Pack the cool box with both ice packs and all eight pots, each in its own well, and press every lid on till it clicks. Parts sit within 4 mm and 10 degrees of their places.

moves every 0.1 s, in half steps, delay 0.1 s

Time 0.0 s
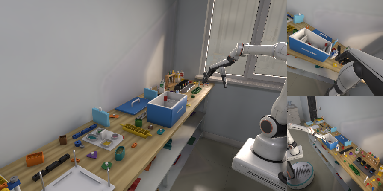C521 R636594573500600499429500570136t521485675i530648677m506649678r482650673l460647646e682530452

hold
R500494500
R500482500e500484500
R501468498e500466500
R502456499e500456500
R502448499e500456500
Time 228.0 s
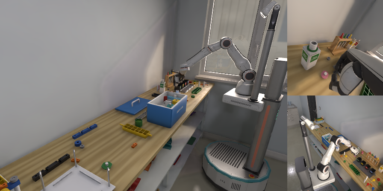C521 R590651719488599507503493600007t524546655i525587657m509562605r486557594l470555585e682527661

R504516501502502501500
hold
hold
hold
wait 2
R501498498
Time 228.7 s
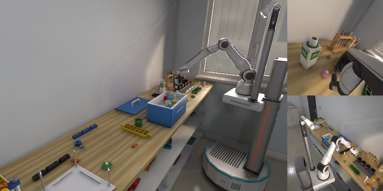C521 R590654719488599508504493600007t524546655i525587657m509562605r486557594l470555585e681528661

hold
hold
hold
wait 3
R490508506500500494500
R476522512500500485500
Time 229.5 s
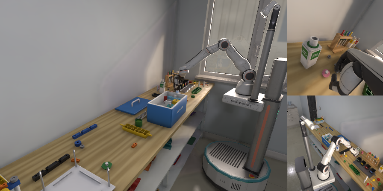C521 R589654719490599508504493600007t524546655i525587657m509562605r486557594l470555585e679530662

R473534513499500483500
R480536511497500487500
R490532507500500494500
R497526503501500498500
R500514500
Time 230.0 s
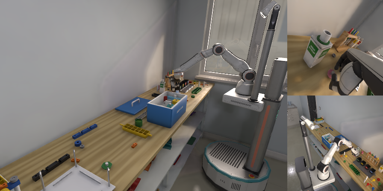C521 R584664722501600507503493600007t524546655i525587657m509562605r486557594l470555585e670541664

hold
hold
Rt500503500i500497500
Rt500505500i500495500
Rt500505500i500494500
Ri501494500
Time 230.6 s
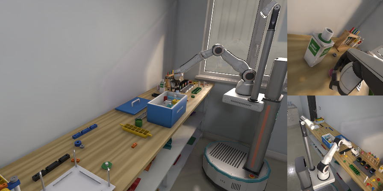C521 R584664722500600507503493600001t524550655i525583657m509562605r486557594l470555585e670541664

Rt500499500i500499499
Rt500501499i500497498m500500499r500500499l500500499
Rt501503498i501497497m500500496r500500496l501501496
R502494501t501504498i501496498m500499495
R502488501m500500495r500500496l501501496
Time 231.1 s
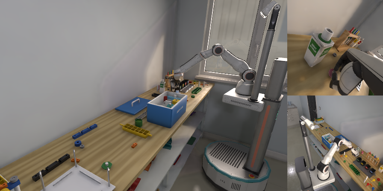C521 R584664722500600507503493600000t524550654i526581656m509562603r486557592l470556583e670541664

R502480499t500503499m500500496r500501496l500501497
R504478499t500503499m500500496r500501496l500501497
R504484501t500504499i500496499m500500496r500501496l500501497
R502492501i500497499m500500496r500501496l500501497
Rt500502500i500498500m500501497
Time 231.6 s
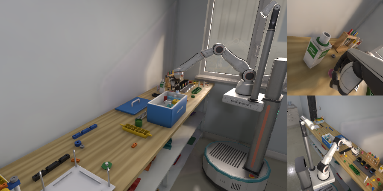C521 R584661722500600507503493600000t524552654i526580656m509562595r486558585l469558577e671539664

Rt500502499r499501499
R504494501m500501500
R504472501500498500500t500503499i500497499m500500501l501499501
R504444501500496500500
R504414499501490502500r500500501
